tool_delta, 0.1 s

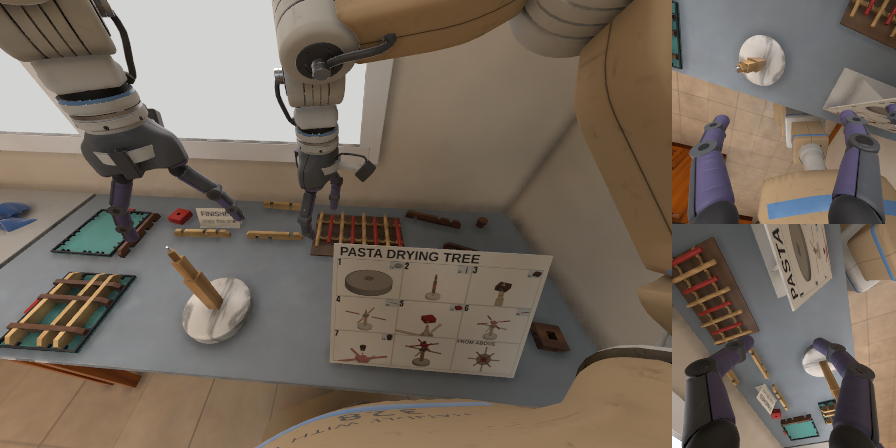R -24 300 310, 1 100 1, -45 1 -89, 70, tips 0 -44 146, 0 43 147. L -227 241 237, 0 100 0, 96 0 29, 126, tips 0 75 146, 0 -74 147. Base. Camera 613, 0 72 70, 100 0 0

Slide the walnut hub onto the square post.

R500500500500500500501i500500500 L499500500500500500500 B494489427
